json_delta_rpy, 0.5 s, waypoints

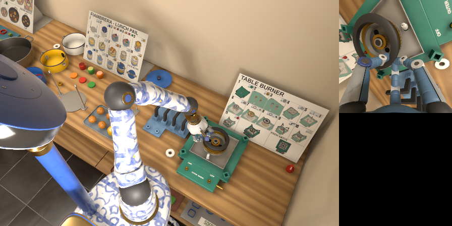R 471 -64 980, 16 -26 -95, -44 84 -31, 3, tips 0 -21 147, 2 1 142, -4 1 143. Base. Camera -162 -278 2079, 49 31 -81, 54 -84 1

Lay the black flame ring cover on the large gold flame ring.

{"arm": {"position": {"x": -1.9, "y": -2.6, "z": -17.6}, "rotation": {"roll": -1.4, "pitch": 0.0, "yaw": 0.0}, "grip": 0.13, "thumb": {"thumb_x": 0.0, "thumb_y": 36.1, "thumb_z": -25.9}, "index": {"index_x": -4.0, "index_y": -16.0, "index_z": -6.2}, "middle": {"middle_x": 13.2, "middle_y": -19.6, "middle_z": -15.1}}, "base": {"forward": 0.0, "left": 0.1, "turn_left": 0.0}}
